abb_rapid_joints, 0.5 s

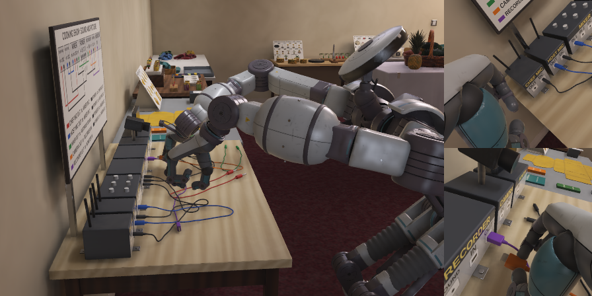R joints 144 46 -123 94 -121 87 -32, 874 -403 52, 38 -5 -93, 1 -100 6, 6, tips 24 39 132, 27 74 135, 9 56 79. L joints 152 68 -104 100 94 -62 12, 781 377 232, 0 0 -100, -93 37 0, 5, tips 24 -40 133, 26 -77 135, 9 -54 92. Torso joints 290. Base. Camera 791 1507 702, -8 -95 -30, -100 9 0
T_ROB_R: MoveAbsJ [143.6,45.9,-122.6,94.3,-121.1,87.5,-32.1], vmax, fine, tool0;
T_ROB_R: g_MoveTo 6.1;
T_ROB_R: Set_thumb [24.0,38.8,132.4];
T_ROB_R: Set_index [26.7,74.4,135.0];
T_ROB_R: Set_middle [8.9,56.2,78.7];
T_ROB_L: MoveAbsJ [151.6,67.7,-103.9,100.1,94.2,-61.7,11.8], vmax, fine, tool0;
T_ROB_L: g_MoveTo 5.3;
T_ROB_L: Set_thumb [24.3,-39.9,132.8];
T_ROB_L: Set_index [26.3,-77.0,135.3];
T_ROB_L: Set_middle [9.0,-54.1,92.3];
Set_torso [290.1];
Set_base [0.0,0.0,0.0];

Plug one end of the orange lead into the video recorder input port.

T_ROB_R: MoveAbsJ [140.5,41.1,-121.7,83.9,-116.3,86.0,-41.7], vmax, fine, tool0;
T_ROB_R: g_MoveTo 0.0;
T_ROB_R: Set_thumb [26.1,51.8,126.9];
T_ROB_R: Set_index [28.7,62.3,129.0];
T_ROB_R: Set_middle [8.9,56.1,78.8];
T_ROB_L: MoveAbsJ [151.6,67.7,-103.9,100.2,94.2,-61.7,11.8], vmax, fine, tool0;
T_ROB_L: Set_thumb [24.1,-39.5,133.3];
T_ROB_L: Set_index [25.6,-77.2,135.3];
T_ROB_L: Set_middle [8.9,-54.9,91.6];
Set_base [-0.1,0.0,0.0];
